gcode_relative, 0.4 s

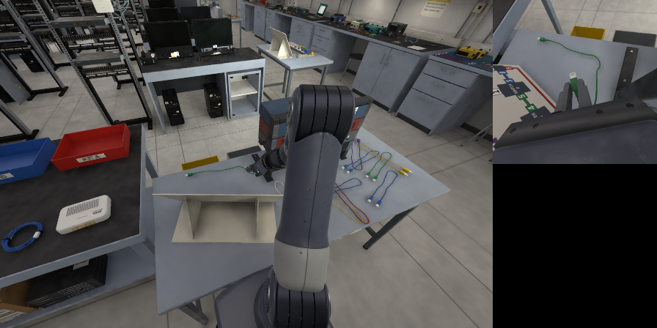R 556 -93 146, 58 37 -72, 55 -84 1, 13. Base. Head -20 45. Camera 18 125 753, 66 -24 -71, -34 -94 0

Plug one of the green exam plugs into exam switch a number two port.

G91 G1 X-39.9 Y-80.5 Z25.9 A0.4 B-0.1 C-13.7 S0.0
